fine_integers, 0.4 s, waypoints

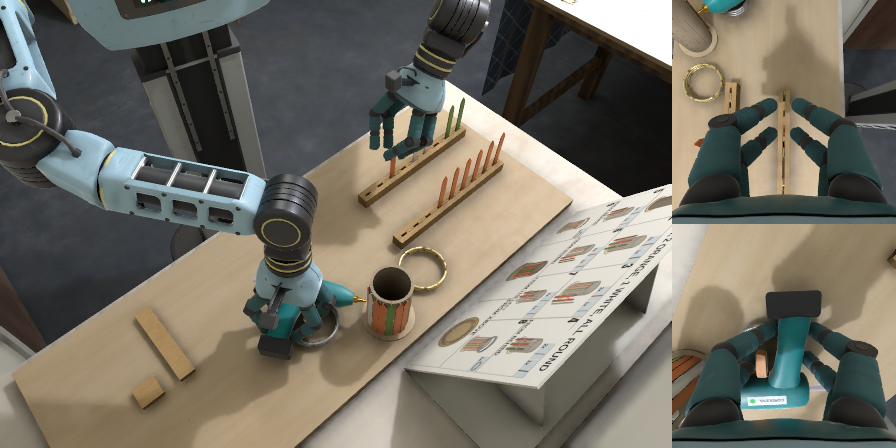R 555 -41 55, 12 -13 -98, -64 -77 3, 29, tips 19 -15 131, 19 31 131, -19 27 131, -19 -33 131. L 379 216 125, 14 -53 -84, -96 -26 0, 14, tips 19 15 132, 19 -15 131, -19 -15 131, -19 15 131. Base. Camera 893 -107 777, -52 23 -82, 43 90 -3
55542,-4065,5514,28660,-10274,2386,2905,1915,-1456,13073,1857,3068,13111,-1857,2709,13100,-1857,-3333,13072,37911,21637,12468,21598,-16479,6447,1376,1885,1524,13153,1857,-1472,13123,-1857,-1520,13107,-1857,1506,13111,0,0,0

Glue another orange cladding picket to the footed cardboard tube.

55545,-4062,5570,28668,-10279,2373,1315,1915,-356,12673,1757,1368,12711,-1957,990,12695,-1857,-1733,12772,37899,21581,12394,21597,-16481,6454,0,1886,504,13162,1857,-574,13129,-1857,-719,13111,-1857,709,13117,-8,6,-1
